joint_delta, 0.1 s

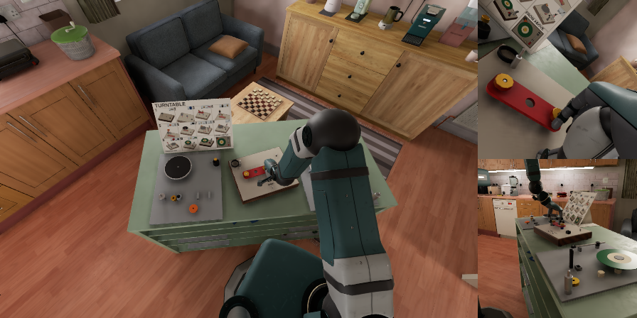R joints -38 57 115 -29 0, 448 328 92, 0 0 -100, 78 62 1, 20, tips 15 21 124, 16 69 125, 6 44 74. Torso joints 845. Base. Head 32 58. Camera -2 210 942, 45 28 -85, 53 -85 0

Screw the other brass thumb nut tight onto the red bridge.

R487501492510502501t500500500i499503500m500500500 B500500500 E501500
